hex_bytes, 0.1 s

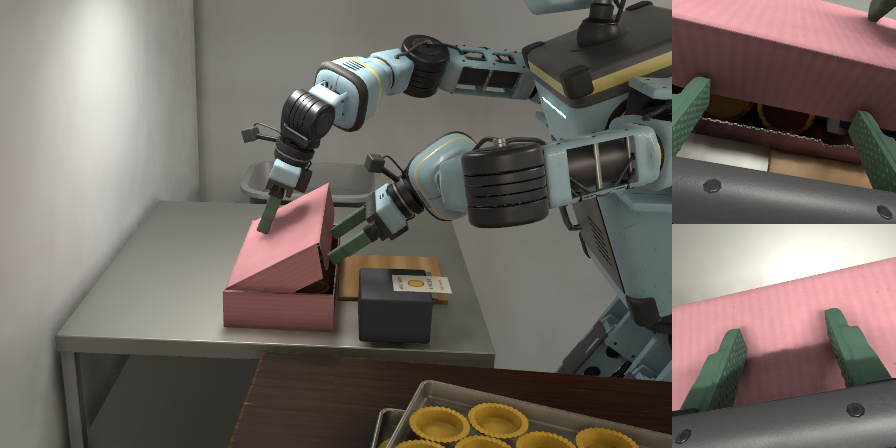R -111 475 1294, -35 94 1, 3 0 100, 59. L 17 471 1178, -79 61 2, 3 1 100, 104. Base. Camera 580, 1 35 94, 100 -3 0

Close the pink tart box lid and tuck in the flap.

7F98028018008008007587EA80180D8008008000E1800800800
